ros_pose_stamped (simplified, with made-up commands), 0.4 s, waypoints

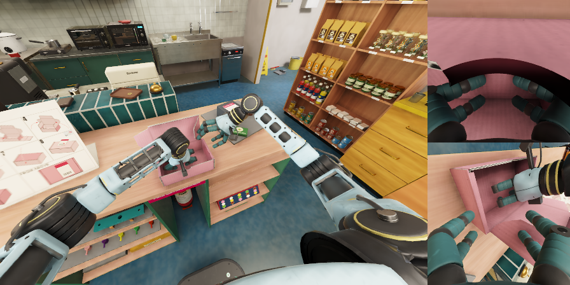R 542 -150 978, 19 70 -69, 4 69 72, 76, tips 18 -44 132, 19 48 131, -19 40 131, -19 -44 131. L 544 -18 865, 34 3 -94, -6 100 1, 33, tips 18 25 110, 19 -24 109, -19 -28 113, -19 27 112. Base. Head -20 45. Camera 127 -30 1387, 67 -24 -71, -34 -94 0
right_pose: {position: {x: 0.5423, y: -0.1502, z: 0.9784}, orientation: {x: 0.057, y: 0.917, z: 0.388, w: 0.079}}
right_gripper: {position: 0.0762}
right_thumb: {thumb_x: 0.0185, thumb_y: -0.0441, thumb_z: 0.1316}
right_index: {index_x: 0.0186, index_y: 0.0484, index_z: 0.1305}
right_middle: {middle_x: -0.0186, middle_y: 0.0402, middle_z: 0.1314}
right_ring: {ring_x: -0.0186, ring_y: -0.0442, ring_z: 0.1314}
left_pose: {position: {x: 0.5442, y: -0.0181, z: 0.8646}, orientation: {x: -0.029, y: 0.984, z: 0.008, w: 0.173}}
left_gripper: {position: 0.0327}
left_thumb: {thumb_x: 0.0185, thumb_y: 0.0251, thumb_z: 0.1098}
left_index: {index_x: 0.0186, index_y: -0.0238, index_z: 0.1094}
left_middle: {middle_x: -0.0186, middle_y: -0.0276, middle_z: 0.1126}
left_ring: {ring_x: -0.0186, ring_y: 0.0273, ring_z: 0.1119}
base: {forward: 0.0000, left: 0.0000, turn_left: 0.000}
head: {pan: -0.343, tilt: 0.786}

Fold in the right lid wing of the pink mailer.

right_pose: {position: {x: 0.5731, y: -0.1215, z: 0.9803}, orientation: {x: 0.055, y: 0.917, z: 0.388, w: 0.078}}
right_gripper: {position: 0.0727}
right_thumb: {thumb_x: 0.0185, thumb_y: -0.0435, thumb_z: 0.1315}
right_index: {index_x: 0.0186, index_y: 0.0444, index_z: 0.1315}
right_middle: {middle_x: -0.0186, middle_y: 0.0477, middle_z: 0.1305}
right_ring: {ring_x: -0.0186, ring_y: -0.0441, ring_z: 0.1313}
left_pose: {position: {x: 0.5458, y: -0.0177, z: 0.8578}, orientation: {x: -0.031, y: 0.984, z: 0.006, w: 0.177}}
left_gripper: {position: 0.0388}
left_thumb: {thumb_x: 0.0185, thumb_y: 0.0269, thumb_z: 0.1120}
left_index: {index_x: 0.0186, index_y: -0.0269, index_z: 0.1121}
left_middle: {middle_x: -0.0186, middle_y: -0.0273, middle_z: 0.1122}
left_ring: {ring_x: -0.0186, ring_y: 0.0268, ring_z: 0.1119}
base: {forward: 0.0000, left: -0.0002, turn_left: 0.000}
